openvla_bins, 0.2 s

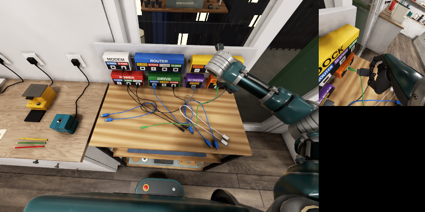R 315 -93 641, 1 30 95, 100 7 -3, 0, tips 17 38 107, 23 52 108, 7 45 62, -10 43 56, -22 42 50. Base. Head 3 57. Camera 665, 0 -54 -84

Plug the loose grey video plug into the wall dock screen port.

128 120 135 128 129 129 1 128 128 128 128 128 128 128 128 128 128 128 128 128 128 128 128 128 128 128 128
